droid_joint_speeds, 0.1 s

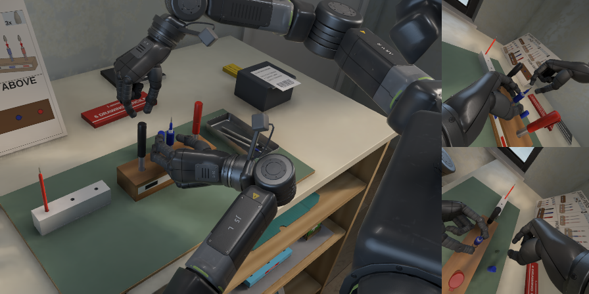R joints 108 37 -89 81 112 -64 -28, 586 -113 924, -1 0 -100, 36 93 -1, 6, tips 15 31 125, 15 62 125, 6 43 73, -10 40 64, -21 40 57. L joints 55 -3 -77 107 -39 -105 152, 502 -105 892, 85 -49 -21, -50 -87 1, 25, tips 15 -27 124, 24 -67 126, 7 -67 125, -10 -40 66, -21 -39 59. Torso joints 174. Base. Camera 136 432 1376, 35 -72 -60, -85 -51 12

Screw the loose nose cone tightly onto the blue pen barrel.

[0.00, 0.00, 0.00, 0.00, 0.00, 0.00, 0.00, 0.93, 0.000, 0.000, 0.000, 0.000, 0.000, 0.000, 0.000, 0.000, 0.000, 0.000, 0.000, 0.000, 0.000, 0.000, 0.000, 0.00, 0.00, 0.00, 0.00, 0.00, 0.00, 0.00, 0.74, 0.000, 0.000, 0.000, 0.000, 0.000, 0.000, 0.000, 0.000, 0.000, 0.000, 0.000, 0.000, 0.000, 0.000, 0.000, 0.000, 0.000, 0.000, 0.00]
